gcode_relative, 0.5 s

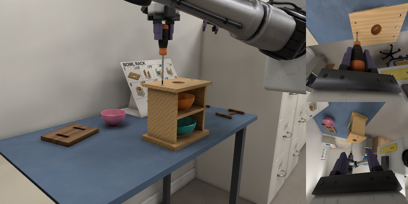R 452 -285 436, -11 67 -74, -90 -38 -21, 50. L 403 209 386, 0 0 -100, -43 -90 0, 29. Base. Camera -71 915 368, 57 -79 -24, -81 -59 1

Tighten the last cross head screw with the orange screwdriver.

T1 G91 G1 X0.7 Y3.6 Z-1.0
T2 G91 G1 X0.3 Y-1.0 Z2.0 A0.1 B-0.1 C-7.0 S0.0
